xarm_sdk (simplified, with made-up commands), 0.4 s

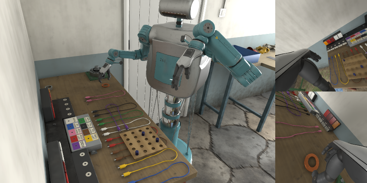R 246 -473 888, 0 -3 -100, 100 -8 1, 40, tips 15 9 117, 15 84 117, 6 43 74. L 489 265 1215, 0 0 -100, -100 0 0, 96, tips 15 12 123, 21 -106 124, 4 -106 125. Base. Camera 1197 582 1578, -69 -53 -49, -62 78 3
right.set_servo_cartesian([245.8, -472.9, 887.9, 179.7, 1.7, 85.2])
right.set_gripper_position(350)
right.move_thumb(14.9, 9.2, 116.5)
right.move_index(15.3, 84.3, 117.1)
right.move_middle(6.1, 43.1, 74.3)
left.set_servo_cartesian([489.3, 265.0, 1214.9, -180.0, 0.0, -90.0])
left.set_gripper_position(850)
left.move_thumb(15.2, 12.0, 123.1)
left.move_index(21.2, -105.7, 124.2)
left.move_middle(4.1, -106.2, 125.3)
base.move(0.0, 0.0, 0.0)

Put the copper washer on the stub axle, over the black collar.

right.set_servo_cartesian([249.4, -464.7, 877.8, 179.5, 1.6, 87.0])
right.set_gripper_position(352)
right.move_thumb(15.1, 8.8, 116.6)
right.move_index(15.4, 84.3, 117.8)
right.move_middle(6.1, 43.0, 74.3)
left.set_servo_cartesian([489.3, 264.8, 1214.8, -180.0, 0.0, -90.0])
base.move(0.1, 0.1, 0.0)
